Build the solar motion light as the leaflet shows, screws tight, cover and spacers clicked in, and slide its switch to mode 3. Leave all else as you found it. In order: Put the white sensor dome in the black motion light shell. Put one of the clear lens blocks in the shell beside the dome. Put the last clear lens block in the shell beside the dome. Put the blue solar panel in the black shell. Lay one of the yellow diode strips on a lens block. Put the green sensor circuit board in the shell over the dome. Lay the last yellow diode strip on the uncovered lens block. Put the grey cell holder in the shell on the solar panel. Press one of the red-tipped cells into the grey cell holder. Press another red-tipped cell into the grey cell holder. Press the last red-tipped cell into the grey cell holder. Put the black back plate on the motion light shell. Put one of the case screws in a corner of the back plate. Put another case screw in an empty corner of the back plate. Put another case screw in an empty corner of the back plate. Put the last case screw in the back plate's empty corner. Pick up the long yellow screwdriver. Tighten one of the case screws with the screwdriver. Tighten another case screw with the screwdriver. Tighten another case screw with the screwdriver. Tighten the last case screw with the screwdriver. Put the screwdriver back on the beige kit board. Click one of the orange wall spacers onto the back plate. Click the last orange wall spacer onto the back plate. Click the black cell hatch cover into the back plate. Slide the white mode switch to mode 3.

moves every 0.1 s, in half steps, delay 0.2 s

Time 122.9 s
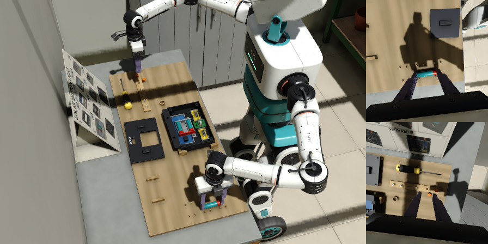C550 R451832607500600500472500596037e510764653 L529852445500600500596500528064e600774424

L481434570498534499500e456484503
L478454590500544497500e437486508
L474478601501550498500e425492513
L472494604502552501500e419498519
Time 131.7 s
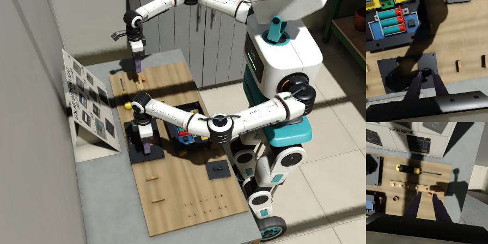C550 R451832607500600500472500596037e510764653 L465847506500600500522500402033e533776472

hold
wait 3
L500504500
L500510500498500499500
L500516500
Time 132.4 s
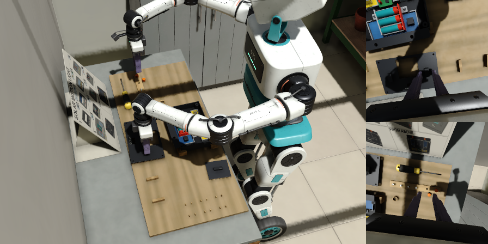C550 R451832607500600500472500596037e510764653 L465848506499600500522501402033e533776472

L500520500
L500520500
L500514500
L500508500
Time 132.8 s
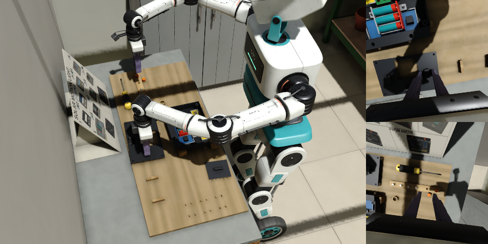C550 R451832607500600500472500596037e510764653 L465851506500600500522500402033e532778473

hold
hold
L500500500500500500467
hold
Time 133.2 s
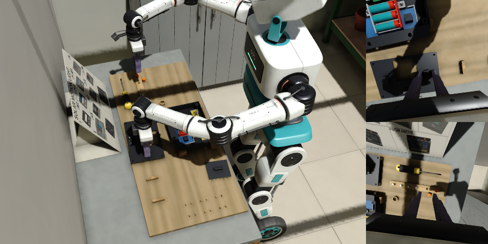C550 R451832607500600500472500596037e510764653 L465853506500600500522500402033e532779473

hold
hold
hold
hold
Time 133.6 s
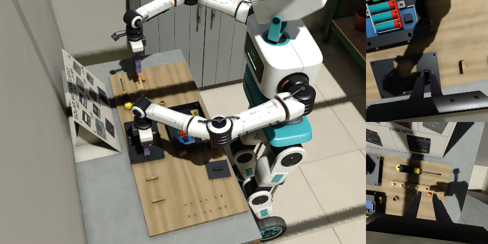C550 R451832607500600500472500596037e510764653 L465853506500600500522500402015e532779473

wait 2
L500490503500498500500
L502474504500494500500
L507450511500482500500
L514436517500468500500
L522446523500454500500
L527466530501442498500
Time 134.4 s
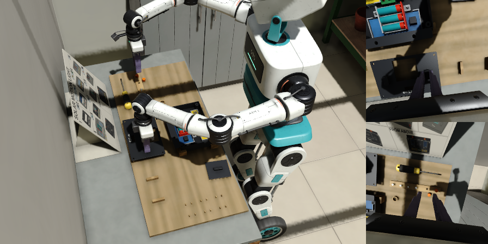C550 R451832607500600500472500596037e510764653 L466847507500600499528499404015e532776473

L527484533503438500500
L527496533503438500500
L527500533501436498500
L527500533500436500500
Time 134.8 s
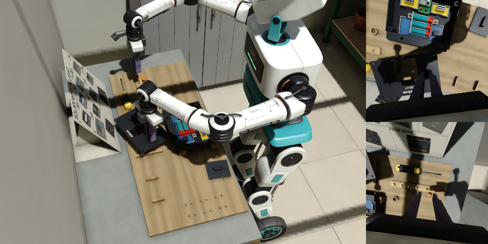C550 R451832607500600500472500596037e510764653 L471839513500600499564500424015e533772471

L529500534500438500500
L527500533503438500500
L527498533503438500500
L527498533500436500500
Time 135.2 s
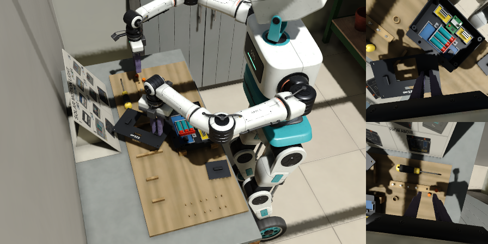C550 R451832607500600500472500596037e510764653 L477839520500600499593500463015e533772471

L527500533500436500500
L527500533500438500500
L527500533501438498500
L527498533501436498500
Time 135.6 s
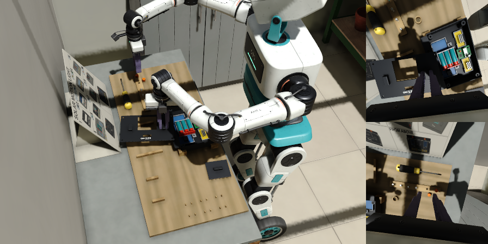C550 R451832607500600500472500596037e510764653 L483839528500600500599500511015e533773471

L527498533500436500500
L527498533499438502500
L527500533500438500500
L527500533500436500500
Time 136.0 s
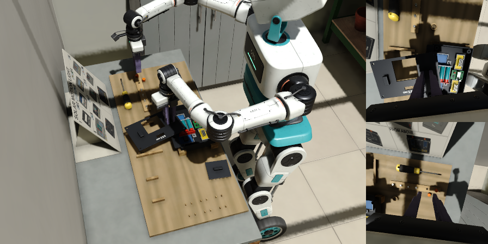C550 R451832607500600500472500596037e510764653 L489839535501600500583499556015e532773473

L527500533500436500500
L527498533500438500500e494496516
L527498533500438500500e494494516
L527500533500438500500
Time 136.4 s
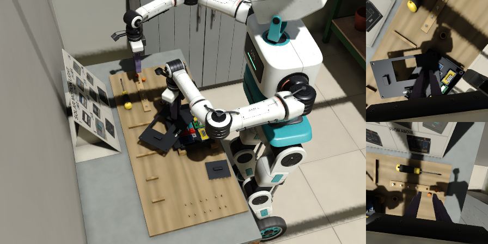C550 R451832607500600500472500596037e510764653 L495839543500600500547500588015e531774476

L527502530500438500500
L527504530500440500500
L521508525500452500500
L514510517500466500500
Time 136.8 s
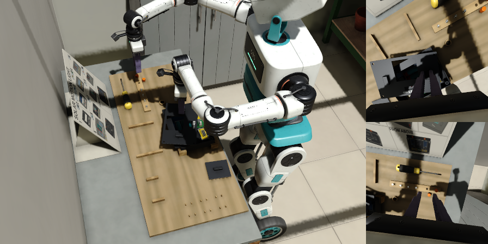C550 R451832607500600500472500596037e510764653 L501839550500600501501499600015e530773480

L508508509498482499500
L502504504498492499500
hold
L500500500
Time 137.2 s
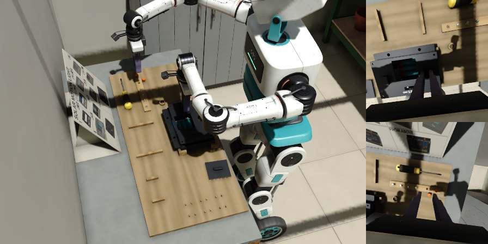C550 R451832607500600500472500596037e510764653 L505841554500600500474500596015e529774483

hold
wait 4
L501502498499500502500
L501504498496500505500
L500506500
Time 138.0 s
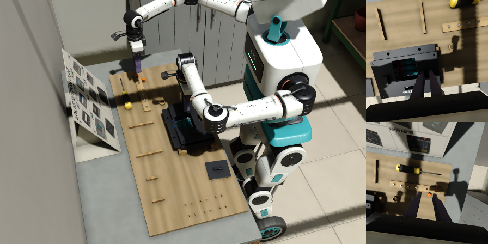C550 R451832607500600500472500596037e510764653 L505841554500600500472500596015e529775483

L502506501
L501508498
L500510497
L498510499
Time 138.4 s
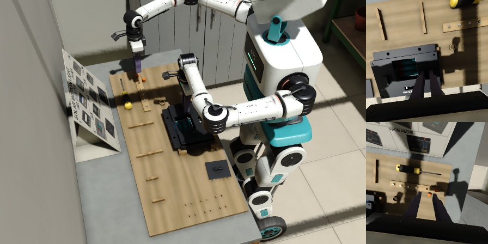C550 R451832607500600500472500596037e510764653 L505843554498600499472501596015e529775483

L498510499
L500508500
L500502503
L500500503
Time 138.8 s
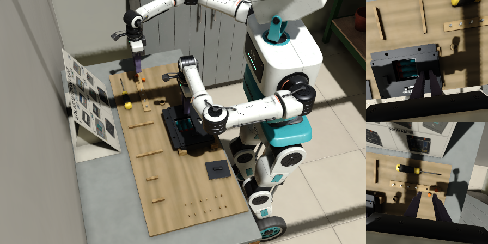C550 R451832607500600500472500596037e510764653 L505845554498600499473501596015e529776483

L502500501502500501500
L503502500
L503502500501500498500
L500502500
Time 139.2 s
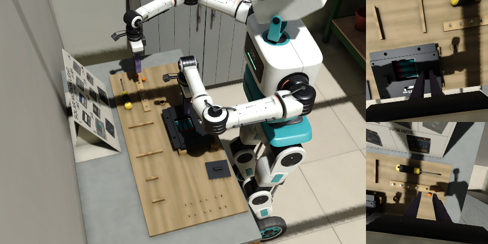C550 R451832607500600500472500596037e510764653 L505845554498600499472500596015e529776483

L498502499501500498500
L498502499501500498500
hold
hold
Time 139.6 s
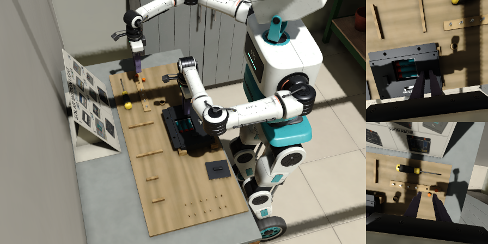C550 R451832607500600500472500596037e510764653 L505846554500600500473500596015e529777483

L500500500500500500510
L500500500500500500508
hold
hold
L500498500
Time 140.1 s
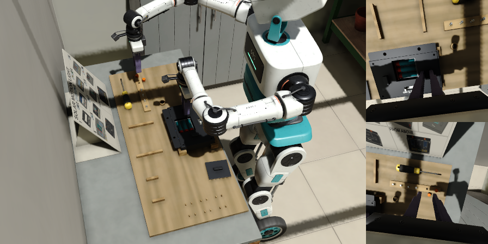C550 R451832607500600500472500596037e510764653 L505846554500600500473500596025e529777483

L500490497
L503476490
L508450468
L514434445
